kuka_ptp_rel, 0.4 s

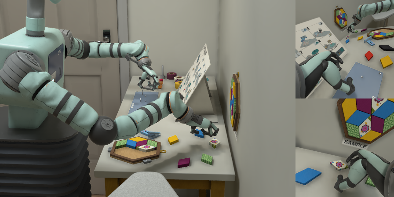R joints 57 17 -43 73 36 -72 103, 639 4 41, 17 45 -88, 95 -32 2, 29, tips 13 11 91, 13 68 92, 6 37 63. L joints 1 71 5 107 124 -75 8, 395 360 94, -21 -37 -91, -87 49 0, 31, tips 13 -9 91, 13 -69 91, 5 -37 62. Torso joints 245. Base. Camera 562 -1456 705, -9 94 -34, 100 8 -2

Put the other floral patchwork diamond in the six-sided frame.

R: PTP_REL {A1 5.68, A2 -8.16, A3 1.46, A4 -16.81, A5 -7.18, A6 0.64, A7 9.22}
R: GRIP(28.8)
L: PTP_REL {A1 -0.03, A2 0.03, A3 0.01, A4 0.13, A5 -0.07, A6 0.06, A7 0.10}
L: GRIP(31.0)
